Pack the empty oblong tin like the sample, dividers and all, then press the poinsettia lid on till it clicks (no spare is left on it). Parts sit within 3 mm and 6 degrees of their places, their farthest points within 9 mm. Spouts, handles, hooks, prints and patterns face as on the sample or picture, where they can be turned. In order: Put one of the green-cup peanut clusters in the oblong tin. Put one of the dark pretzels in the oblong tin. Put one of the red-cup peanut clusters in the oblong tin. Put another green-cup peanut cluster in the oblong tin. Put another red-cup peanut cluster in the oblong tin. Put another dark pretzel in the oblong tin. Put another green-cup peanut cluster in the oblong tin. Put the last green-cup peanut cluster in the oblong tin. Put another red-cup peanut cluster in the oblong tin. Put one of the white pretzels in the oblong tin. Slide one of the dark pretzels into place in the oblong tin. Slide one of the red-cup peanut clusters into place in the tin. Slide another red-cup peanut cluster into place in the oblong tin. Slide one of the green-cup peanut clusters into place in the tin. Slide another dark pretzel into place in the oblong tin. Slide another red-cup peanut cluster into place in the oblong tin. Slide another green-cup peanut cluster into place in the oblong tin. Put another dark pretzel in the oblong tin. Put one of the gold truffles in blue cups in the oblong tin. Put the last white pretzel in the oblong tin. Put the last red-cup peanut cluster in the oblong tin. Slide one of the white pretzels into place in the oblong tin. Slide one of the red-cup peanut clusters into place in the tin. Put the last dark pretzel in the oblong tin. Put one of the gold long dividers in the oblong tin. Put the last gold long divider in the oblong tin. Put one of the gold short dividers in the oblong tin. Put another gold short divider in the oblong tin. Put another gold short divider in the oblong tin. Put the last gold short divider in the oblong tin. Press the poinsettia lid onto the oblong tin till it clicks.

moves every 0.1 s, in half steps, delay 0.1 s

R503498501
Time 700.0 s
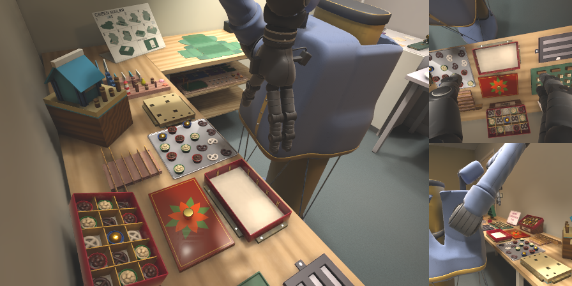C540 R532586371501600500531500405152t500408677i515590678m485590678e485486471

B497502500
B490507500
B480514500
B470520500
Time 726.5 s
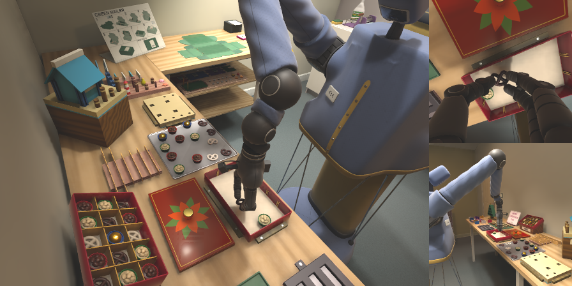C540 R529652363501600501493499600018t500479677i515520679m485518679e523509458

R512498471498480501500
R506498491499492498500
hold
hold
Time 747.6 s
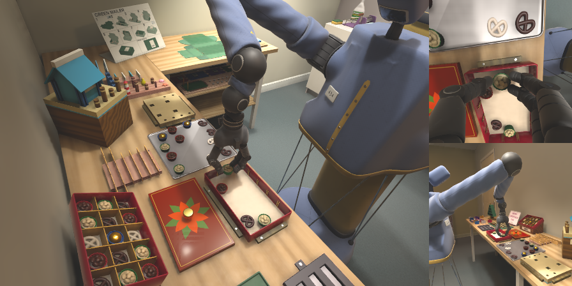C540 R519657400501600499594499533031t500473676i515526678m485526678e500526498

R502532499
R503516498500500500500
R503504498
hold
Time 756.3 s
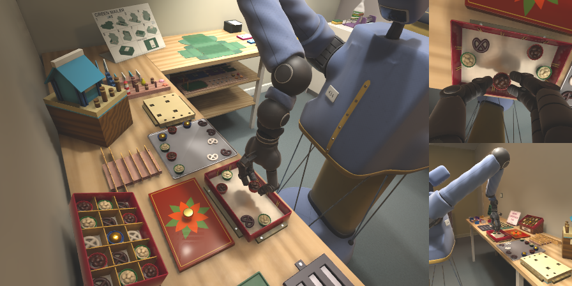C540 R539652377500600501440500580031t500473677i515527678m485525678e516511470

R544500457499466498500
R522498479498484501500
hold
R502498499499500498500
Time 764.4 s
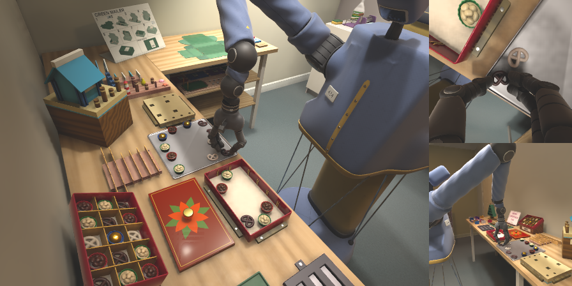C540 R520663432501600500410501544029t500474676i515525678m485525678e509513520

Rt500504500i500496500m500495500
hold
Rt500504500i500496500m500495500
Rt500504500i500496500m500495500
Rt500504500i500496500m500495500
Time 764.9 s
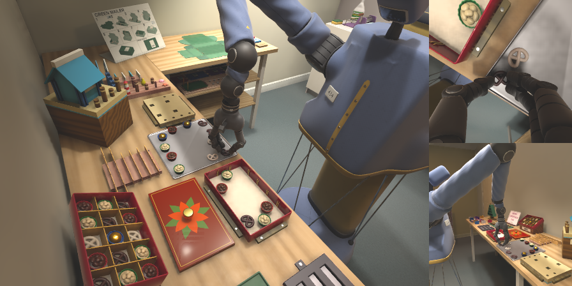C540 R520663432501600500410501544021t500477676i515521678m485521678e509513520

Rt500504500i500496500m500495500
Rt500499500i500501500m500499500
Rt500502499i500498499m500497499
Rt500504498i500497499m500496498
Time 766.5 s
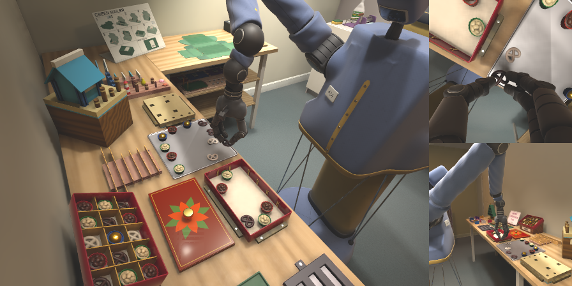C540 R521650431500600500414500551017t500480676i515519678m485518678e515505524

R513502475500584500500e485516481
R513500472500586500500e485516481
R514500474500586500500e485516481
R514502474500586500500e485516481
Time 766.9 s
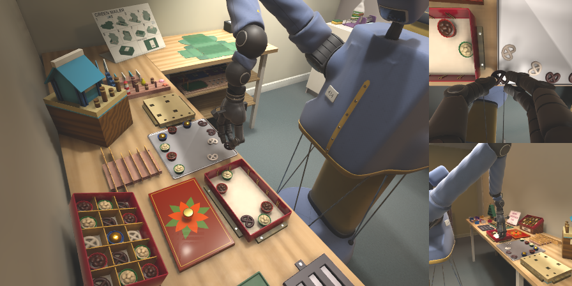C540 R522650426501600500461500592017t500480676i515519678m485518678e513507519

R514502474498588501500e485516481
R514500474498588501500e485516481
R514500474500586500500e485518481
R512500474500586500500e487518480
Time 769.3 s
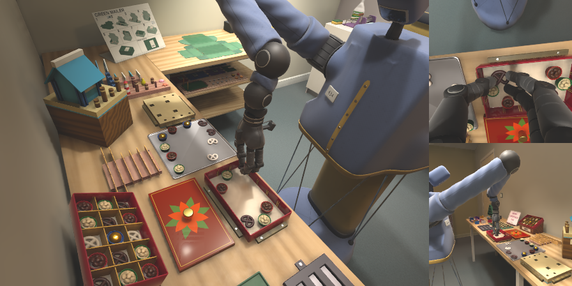C540 R534653400500600500536500407017t500480676i515519678m485518678e502523495

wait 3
R503500498502504499500
R502504496502506499500
R502516496
R502530496501504502500
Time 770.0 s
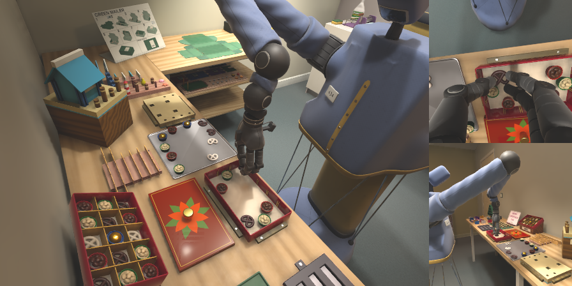C540 R534653400501600500534500406017t500480676i515519678m485518678e502524494

R503538498
R503540498e487526487
R502528499e491518494
R502514499e493512497
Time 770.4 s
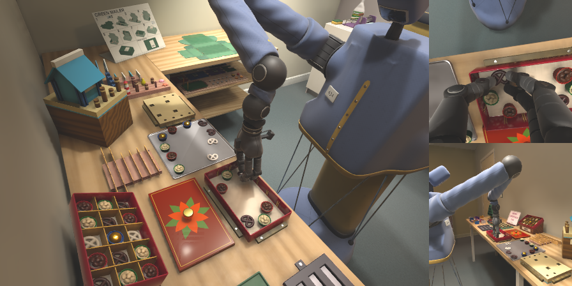C540 R534662399501600501533501405017t500480676i515519678m485518678e500528491

R502504499e496508500
Re497504502
hold
hold
Rt500503499m500497499
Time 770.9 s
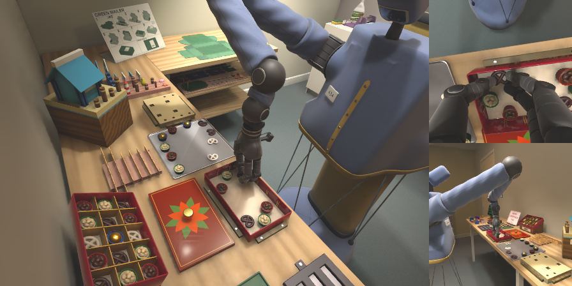C540 R534663399500600501533501405017t500480676i515519678m485518678e499529490

Rt500501499i500500499m500500499
Rt500498500i500502500m500503500
Rt500497500i500503500m500505500
hold
hold
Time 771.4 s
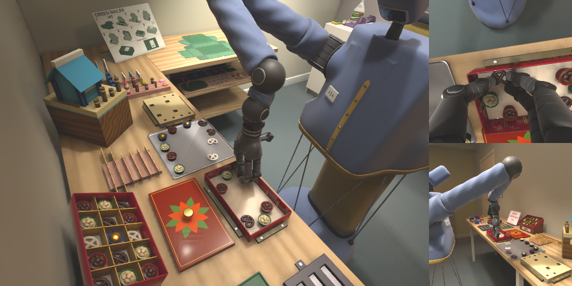C540 R534663399500600501533501405020t500478676i515521678m485520678e499529490

hold
R502496499
R502482499
R503458498
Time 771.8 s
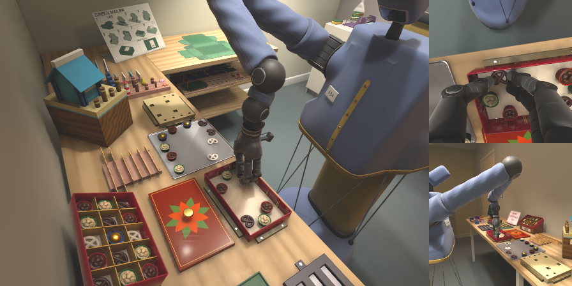C540 R534662399500600501533501405024t500476676i515522678m485523678e499529490

R500440500500502500500
R493436500500508500500e516466528
R466452503500524500500e509480532
R428476506500550500500e493504538
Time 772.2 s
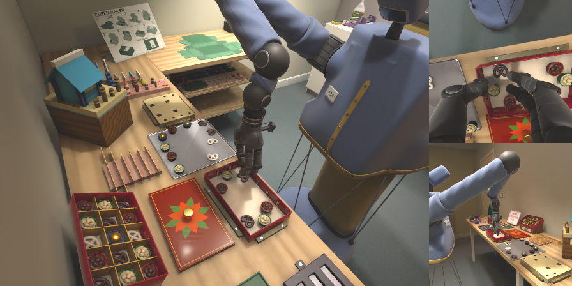C540 R532651399500600500529500404024t500476676i515522678m485523678e502524494

R397498509500572500500e480526544
R377506512500584500500e477536541
R372504511500588500500e478538536
R370502512501592502500e481536529
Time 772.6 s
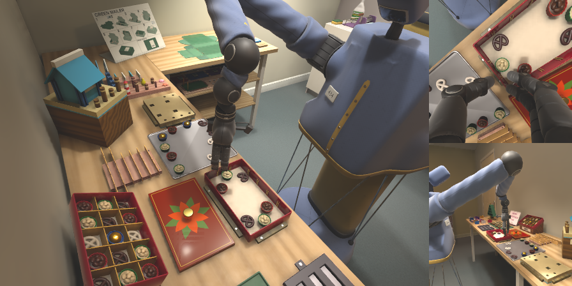C540 R510651402501600500477501403024t500476676i515522678m485523678e500527502

R373504510499590503500e481538522
R378504510500586504500e482536516
R399504510500570504500e485530507
R437502505499546503500e491520501
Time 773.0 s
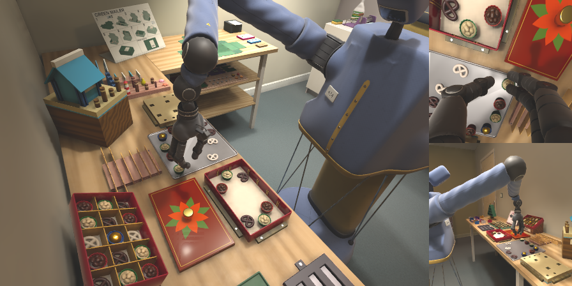C540 R486652404502600500429501430024t500476676i515522678m485523678e496534507

R469498501499522503500e494512499
hold
hold
R503498498501500502500
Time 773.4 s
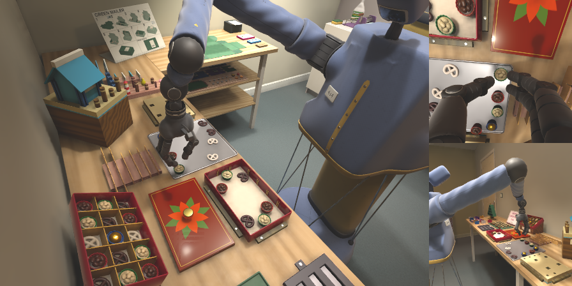C540 R477652405501600500415501447024t500476676i515522678m485523678e495536508

hold
hold
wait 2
Rt500492500i500508500m500508500
R502500499
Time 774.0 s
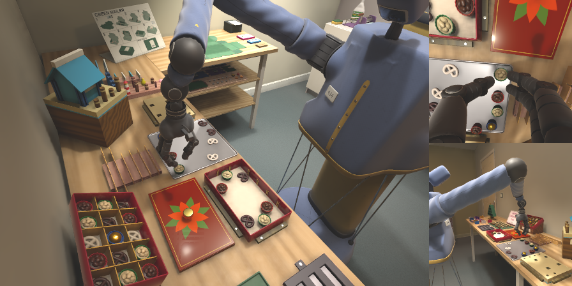C540 R477652405500600501415501447024t500476676i515522678m485523678e495536507

R502510499
R500520500
R502530499
R502534499
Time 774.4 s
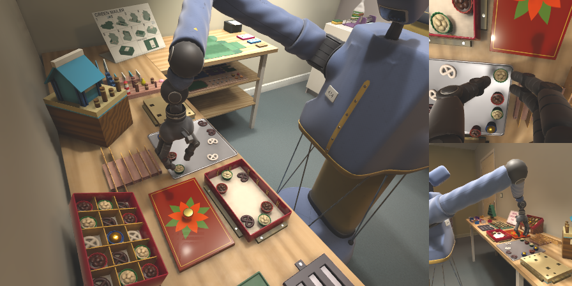C540 R477656405500600501415501447039t500469676i515530678m485530678e494537507

R502534499
R502530499
R503520501
R503510501e497506499
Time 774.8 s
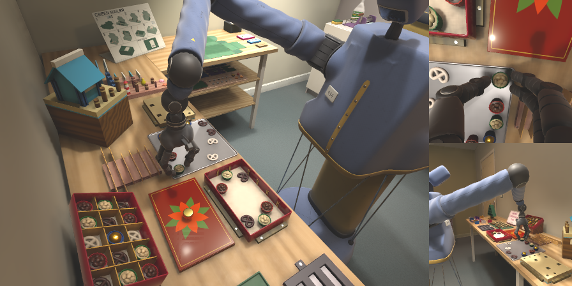C540 R477663405501600501415501447039t500469676i515530678m485531678e492542507

hold
hold
hold
Rt500504500i500495500m500494500
hold
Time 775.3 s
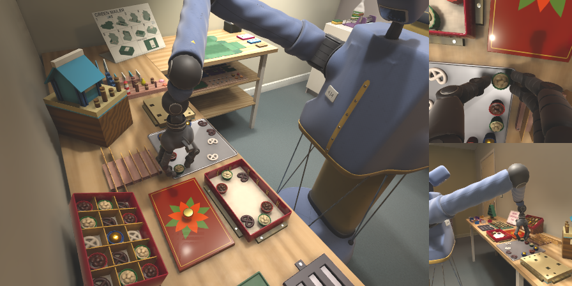C540 R477664405500600501415501447039t500469676i515530678m485530678e492542506

Rt500504500i500495500
Rt500499500i500495500m500498500
R503498498t500502499i500499499m500498499
Rt500505499i500497499m500496499
Rt500507499m500496499
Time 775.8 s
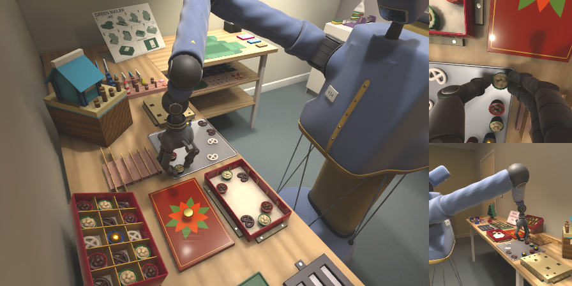C540 R477664405500600501415501447033t500471676i515526678m485526678e492542506

Rt500505499
R502492499
R502484499
R502466499m500496499
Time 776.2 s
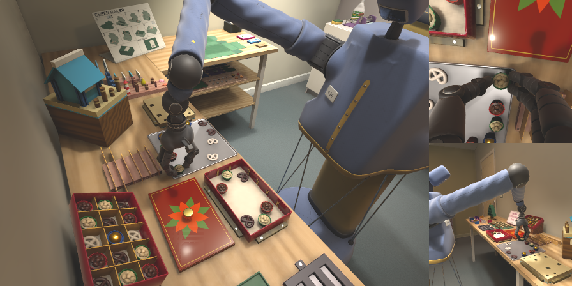C540 R477663405500600501415501447031t500472677i515526678m485526678e492542506

R503444501
R509434496500498500500e515466505
R520444490500492500500t500505499i500496499e514468496
R540464477500478500500e512476482
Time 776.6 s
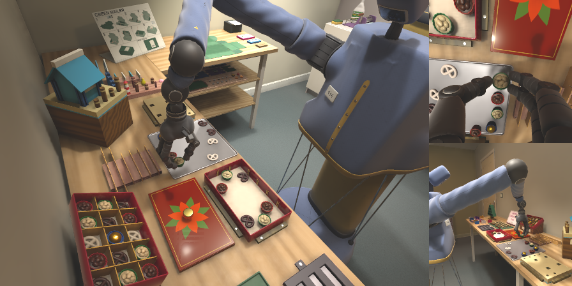C540 R478653405500600500416500446031t500472677i515526678m485526678e494537508

R569488463502460499500m500495499e509484466
R593500449502446499500t500506498e509486451
R606504443500440500500i500495499e509486444
R611506443500436500500m500494499e512486440
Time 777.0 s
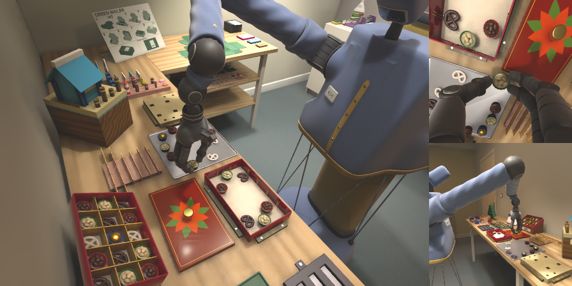C540 R492650397500600501436501423031t500472677i515526678m485525678e497532501

R612506442500436500500t500506498m500494498e514488434
R607504445501438497500e516490433
R600504448501442497500e515492435
R580504458499454498500e513494446
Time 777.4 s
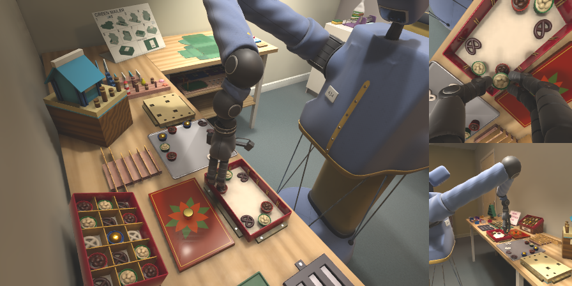C540 R515652385500600501476501403031t500472676i515525678m485525678e501528487

R552502474500472500500
R526498488499486498500
R509498496
hold
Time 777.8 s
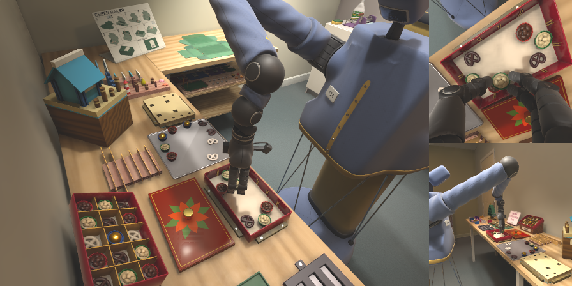C540 R524652380500600501495501400031t500472676i515525678m485525678e503526479

hold
hold
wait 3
R503500498
R503504498
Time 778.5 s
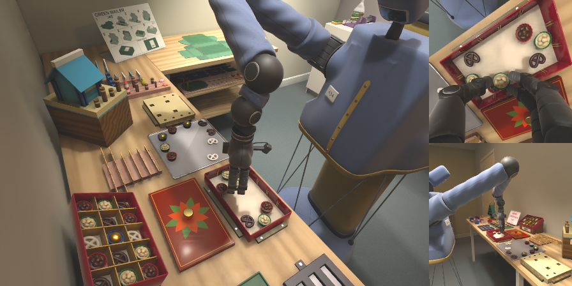C540 R524652380501600501495501400031t500472676i515525678m485525678e503527479

R504518500
R504532500
R503542498
R502544499
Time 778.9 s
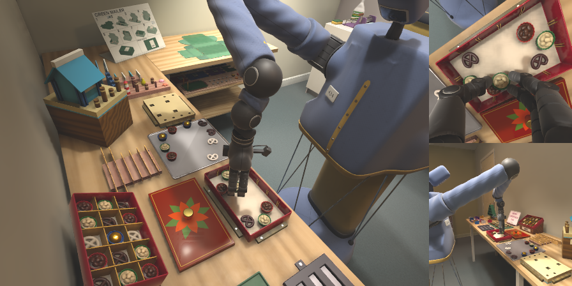C540 R524655380501600501495501400031t500472676i515525678m485525678e502529478

R502532499
R504518500
hold
Rt500507498m500496499
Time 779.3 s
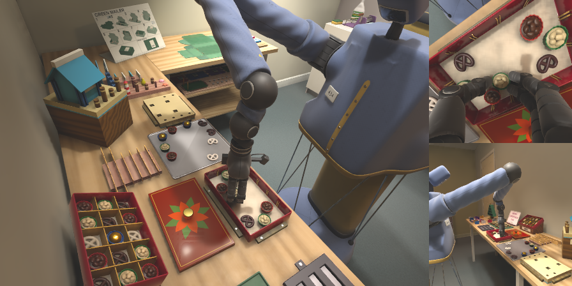C540 R524663380501600501495501400031t500472676i515525678m485525678e500534476

R502498499
Re503496498
hold
hold
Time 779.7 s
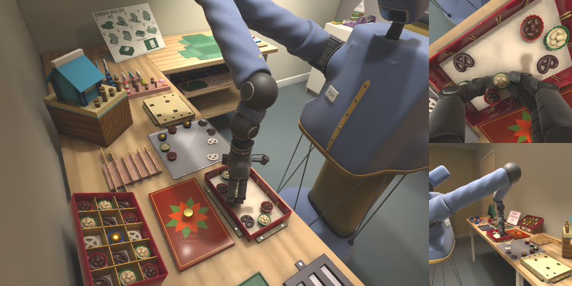C540 R524664380501600501495501400030t500472676i515525678m485525678e500534476

Rt500505499i500496499m500496499
Rt500502500i500499500m500499500
Rt500499500i500501500m500501500
Rt500498500i500502500m500502500
Rt500497500i500503500m500502500
Rt500498500i500502500m500502500
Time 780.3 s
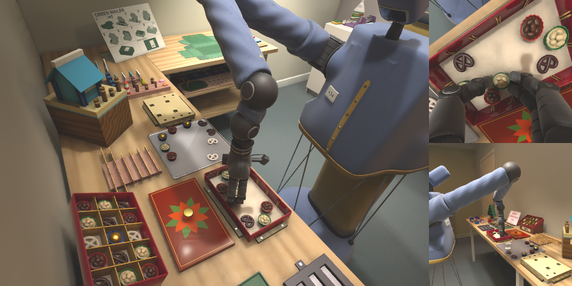C540 R524663380501600501495501400034t500470677i515527678m485527678e500533476

Ri500502500m500502500
Rt500501500
Rt500501500
R502496499
R502492499
R502470499
